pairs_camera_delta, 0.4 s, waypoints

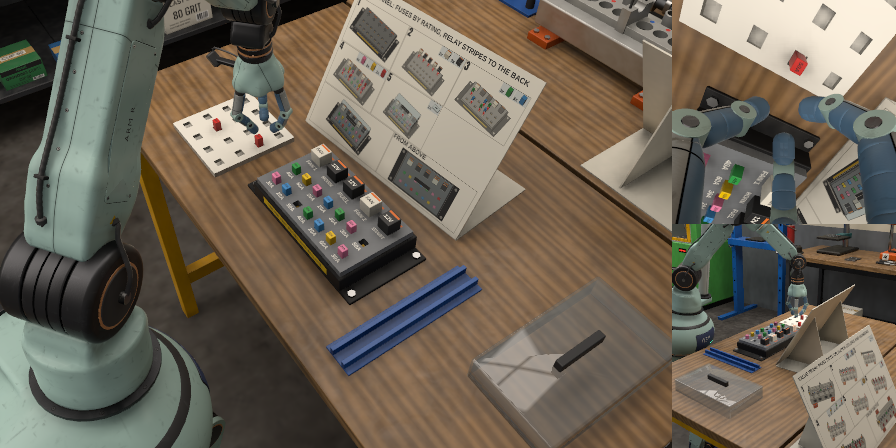R -135 -190 1190, 1 65 76, 82 -44 37, 26, tips 0 -21 147, 18 11 147, -18 10 146. Base. Camera 861, 0 -66 -76

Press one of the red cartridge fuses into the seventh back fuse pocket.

position x=-16 y=+4 z=+42 rotation rx=+0.5 ry=-0.4 rz=+0.1 grip=-1 index index_x=+0 index_y=+0 index_z=+0 middle middle_x=+1 middle_y=+0 middle_z=+0
